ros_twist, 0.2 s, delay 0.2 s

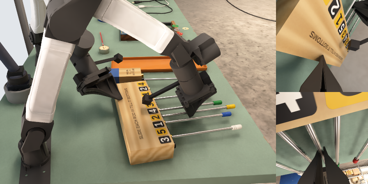R 497 -257 822, 48 4 -88, 5 100 8, 7. L 302 -171 859, 38 -65 -66, 33 -57 75, 0. Camera 194 -795 1310, 21 80 -57, 97 -26 0

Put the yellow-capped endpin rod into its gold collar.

right_twist: {linear: {x: 0.130, y: -0.007, z: 0.003}, angular: {x: 0.01, y: -0.01, z: 0.01}}
right_gripper: {position: 0.000}
left_twist: {linear: {x: 0.000, y: 0.000, z: 0.000}, angular: {x: 0.00, y: 0.00, z: 0.00}}
left_gripper: {position: 0.000}
